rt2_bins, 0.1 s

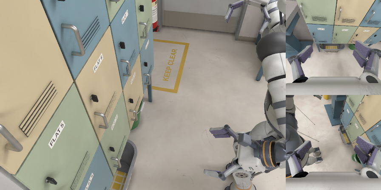R 246 -109 1142, 29 68 -67, 95 -31 8, 120. L 302 375 1030, 83 -10 -54, -6 -99 10, 114. Camera 364 730 1687, 22 -61 -76, -96 -27 -6

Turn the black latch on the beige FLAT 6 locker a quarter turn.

0 128 119 126 122 128 124 0 145 125 129 127 121 122 98
